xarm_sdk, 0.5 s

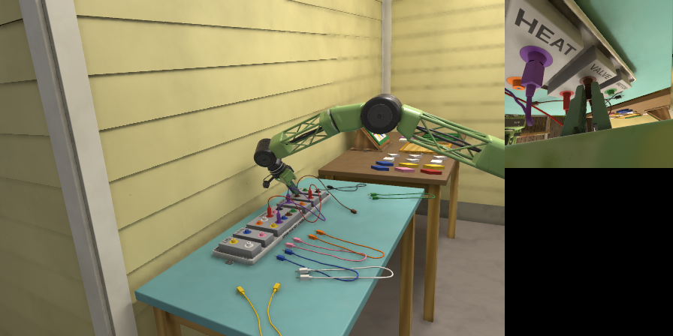R 1054 14 873, -28 -48 -83, 87 -50 0, 11. Base. Camera 361 1349 1400, 54 -80 -26, -84 -54 -8
arm.set_servo_cartesian([1053.7, 14.3, 872.9, -179.9, 33.5, 60.2])
arm.set_gripper_position(86)
base.move(0.0, 0.0, 0.0)

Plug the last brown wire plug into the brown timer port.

arm.set_servo_cartesian([1056.0, 18.7, 885.2, -180.9, 32.9, 59.8])
arm.set_gripper_position(178)
